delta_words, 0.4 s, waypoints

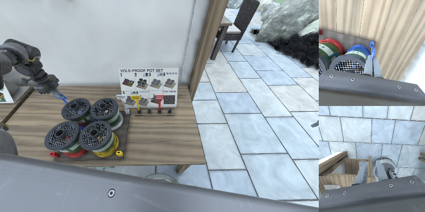R 625 410 199, 0 100 0, 29 0 -96, 26. L -614 533 480, 0 100 0, -1 0 100, 1. Base. Camera 752, 0 80 60, 100 0 0

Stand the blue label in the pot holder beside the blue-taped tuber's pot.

R right 0 L right 1 down 10 tipaway 0 close 1 B500500500
